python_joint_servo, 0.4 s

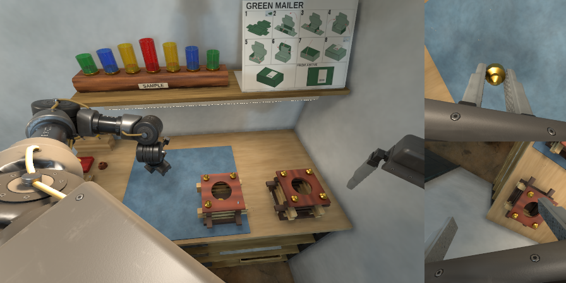R joints 146 20 -125 126 -49 35 -156, 404 -156 468, 0 0 -100, 19 98 0, 110. L joints 57 68 -83 124 -84 -44 -38, 379 472 139, 24 28 -93, -5 -95 -30, 25. Torso joints 928. Base. Head 32 46. Camera 119 43 766, 59 37 -72, 53 -85 0
right.servo_j([2.547, 0.341, -2.183, 2.200, -0.855, 0.612, -2.719])
right.gripper.move(0.110)
left.servo_j([0.999, 1.184, -1.447, 2.171, -1.459, -0.769, -0.663])
left.gripper.move(0.025)
torso.move(0.928)
base.move(0.000, 0.000, 0.000)
head.move(0.555, 0.800)

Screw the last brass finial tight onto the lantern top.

right.servo_j([2.546, 0.343, -2.184, 2.201, -0.855, 0.610, -2.719])
left.servo_j([1.478, 0.973, -1.999, 2.301, -1.461, -0.658, -0.416])
left.gripper.move(0.016)
base.move(0.000, 0.000, -0.001)
